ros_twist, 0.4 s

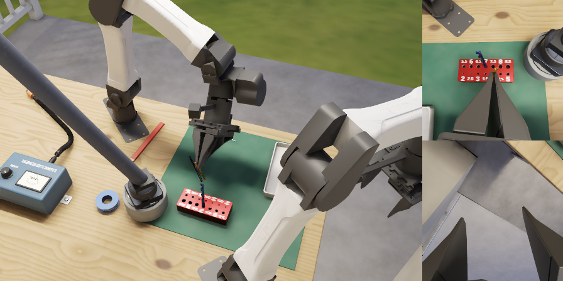R 395 -296 116, 0 2 -100, 1 100 2, 75. L 121 -45 125, -48 -49 -73, -54 82 -19, 3. Camera -107 -538 819, 31 58 -75, 88 -48 -2

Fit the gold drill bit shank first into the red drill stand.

right_twist: {linear: {x: 0.000, y: 0.000, z: 0.000}, angular: {x: 0.00, y: 0.00, z: 0.00}}
right_gripper: {position: 0.075}
left_twist: {linear: {x: 0.000, y: -0.006, z: -0.029}, angular: {x: -0.09, y: 0.46, z: 0.17}}
left_gripper: {position: 0.000}
